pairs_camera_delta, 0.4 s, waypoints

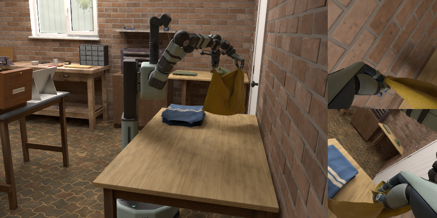R 332 -256 2002, -1 97 26, 25 -25 93, 0, tips 12 35 103, 14 43 104, 6 37 53, -8 36 47. L 523 -272 2067, 8 97 22, -92 -2 40, 0, tips 12 -38 105, 19 -45 106, 4 -38 103, -11 -38 102. Base. Camera 1438, 2 -97 -26

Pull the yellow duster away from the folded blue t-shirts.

R: position x=+0 y=-1 z=-1 rotation rx=+0.2 ry=+0.0 rz=+0.1 grip=+1 thumb thumb_x=+4 thumb_y=+28 thumb_z=-16 index index_x=+6 index_y=-26 index_z=-17 middle middle_x=+0 middle_y=+0 middle_z=+0 ring ring_x=+0 ring_y=+0 ring_z=+1 | L: position x=+1 y=-1 z=+1 rotation rx=+0.2 ry=-0.1 rz=-0.3 thumb thumb_x=+5 thumb_y=-33 thumb_z=-19 index index_x=-4 index_y=+23 index_z=-12 middle middle_x=+0 middle_y=+6 middle_z=-3 ring ring_x=+0 ring_y=+0 ring_z=+0 | base forward=+0 left=+0 turn_left=+0.0
